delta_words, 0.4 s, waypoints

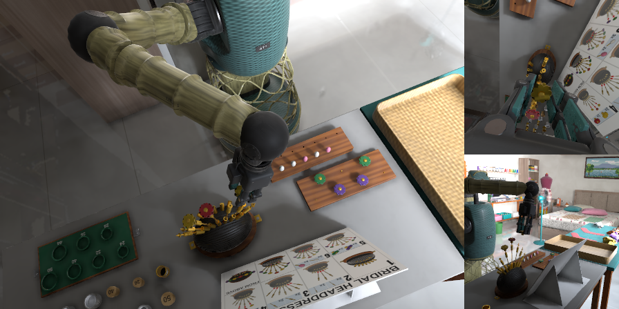R -66 690 232, -25 96 -10, 35 0 -94, 33. Base. Camera 1001, -12 90 43, 99 13 0

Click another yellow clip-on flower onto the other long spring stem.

R left 13 down 11 near 6 tipaway 0 close 32 B499500500
